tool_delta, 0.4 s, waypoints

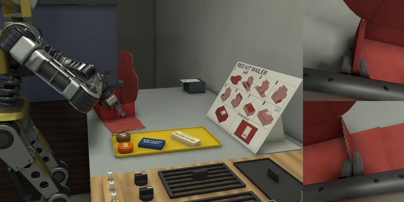R -143 439 1277, 52 83 21, 37 0 -93, 2. L -230 436 1506, 52 83 21, 37 1 -93, 9. Base. Camera 465, 0 28 96, 100 1 0

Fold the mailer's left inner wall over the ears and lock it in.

R500499502499500501503 L494498506499498500499 B500500500
